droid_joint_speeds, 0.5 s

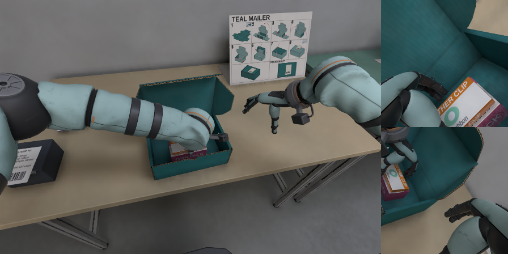R joints 22 75 -2 127 99 -87 45, 430 -300 162, 0 0 -100, 90 43 0, 81, tips 13 -11 103, 18 89 104, 3 90 105. L joints 103 15 -97 91 83 -89 136, 469 -101 62, 0 0 -100, -100 -3 0, 64, tips 13 0 105, 18 -77 106, 4 -75 105. Torso joints 253. Base. Head -13 42. Camera 134 -21 526, 64 -17 -75, -22 -97 2

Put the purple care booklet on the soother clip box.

[0.00, 0.00, 0.00, 0.00, 0.00, 0.00, 0.00, 0.00, 0.000, 0.000, 0.000, 0.000, 0.000, 0.000, 0.000, 0.000, 0.000, 0.19, 0.10, 0.11, 0.15, 0.24, -0.12, 0.03, 0.23, 0.000, 0.000, 0.000, 0.000, 0.001, -0.002, 0.000, 0.000, 0.000, 0.000, 0.000, 0.000, 0.000, 0.00, 0.00]
